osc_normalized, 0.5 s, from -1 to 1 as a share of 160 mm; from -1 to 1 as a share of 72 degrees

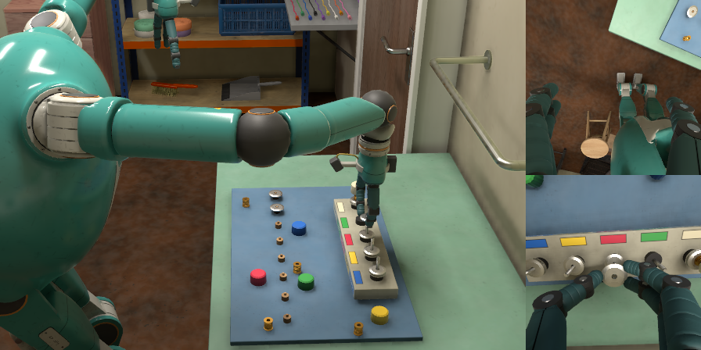R 606 -300 99, -1 0 -100, 31 95 -1, 24, tips 0 -21 145, 12 20 147, -12 20 147. L 323 207 313, 0 0 -100, 0 -100 0, 126, tips 0 75 145, 12 -74 147, -12 -74 147. Base. Camera -6 -1393 880, 29 82 -49, 94 -33 0

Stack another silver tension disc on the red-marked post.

[0.003, -0.001, -0.117, 0.000, 0.000, 0.000, 0.86, 0.000, 0.000, 0.000, 0.000, 0.000, 0.000, 0.000, 0.000, 0.000, 0.000, 0.000, 0.000, 0.000, 0.000, 0.000, -1.00, 0.000, 0.000, 0.000, 0.000, 0.000, 0.000, 0.000, 0.000, 0.000, 0.000, 0.000, 0.000]
